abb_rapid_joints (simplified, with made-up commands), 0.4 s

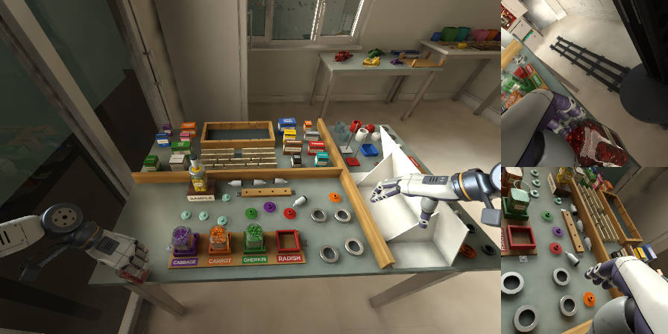R joints 52 101 -66 118 113 -44 -39, 401 -399 243, 0 0 -100, 71 71 0, 96, tips 15 -12 123, 21 106 124, 4 106 125, -13 107 122, -28 104 102. L joints 59 80 -93 107 116 -58 -99, 335 336 85, 0 0 -100, 30 95 0, 50, tips 16 -15 125, 21 -80 125, 4 -79 126, -13 -76 121, -28 -74 109. Torso joints 867. Base. Camera 132 -2 699, 69 -3 -72, -4 -100 0
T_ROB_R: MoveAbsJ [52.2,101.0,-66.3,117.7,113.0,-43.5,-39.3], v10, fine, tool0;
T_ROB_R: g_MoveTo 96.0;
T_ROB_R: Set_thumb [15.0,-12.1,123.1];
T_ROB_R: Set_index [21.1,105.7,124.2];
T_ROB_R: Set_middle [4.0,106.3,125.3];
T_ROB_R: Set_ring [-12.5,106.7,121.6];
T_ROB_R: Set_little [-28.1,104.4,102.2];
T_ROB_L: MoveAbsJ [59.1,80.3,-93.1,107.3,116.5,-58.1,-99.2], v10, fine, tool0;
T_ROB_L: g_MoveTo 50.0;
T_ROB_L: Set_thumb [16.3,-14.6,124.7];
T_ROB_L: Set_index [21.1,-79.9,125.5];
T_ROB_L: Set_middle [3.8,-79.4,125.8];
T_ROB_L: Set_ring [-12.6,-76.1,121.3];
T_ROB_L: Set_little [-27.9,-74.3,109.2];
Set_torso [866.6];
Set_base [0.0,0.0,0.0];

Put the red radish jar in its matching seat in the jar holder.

T_ROB_R: MoveAbsJ [52.2,100.8,-66.2,117.7,112.9,-43.6,-39.2], v10, fine, tool0;
T_ROB_R: Set_thumb [14.9,-12.0,123.1];
T_ROB_R: Set_ring [-12.6,106.7,121.6];
T_ROB_R: Set_little [-28.1,104.3,102.2];
T_ROB_L: MoveAbsJ [57.8,80.9,-93.2,126.1,103.2,-48.9,-75.6], v300, fine, tool0;
T_ROB_L: g_MoveTo 36.2;
T_ROB_L: Set_thumb [14.3,-31.5,122.0];
T_ROB_L: Set_index [21.2,-71.2,124.8];
T_ROB_L: Set_middle [4.2,-72.0,124.8];
T_ROB_L: Set_ring [-12.5,-75.2,121.4];
T_ROB_L: Set_little [-27.8,-74.1,109.2];
Set_base [0.0,0.1,0.0];
